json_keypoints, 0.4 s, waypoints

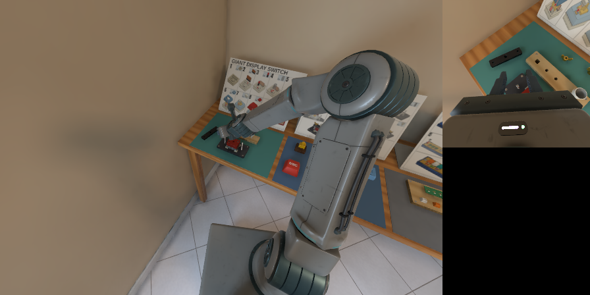R 573 221 83, 57 39 -72, 55 -84 -2, 42. Base. Camera 0 160 635, 64 8 -76, 13 -99 0
{"arm": {"points": [504.0, 173.8, 168.8, 556.1, 246.6, 83.1, 589.9, 194.8, 81.9]}, "base": [0.0, 0.0, 0.000]}

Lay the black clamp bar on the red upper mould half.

{"arm": {"points": [511.6, 256.4, 159.4, 592.5, 291.4, 72.3, 594.8, 229.5, 71.6]}, "base": [-0.1, 0.0, 0.000]}
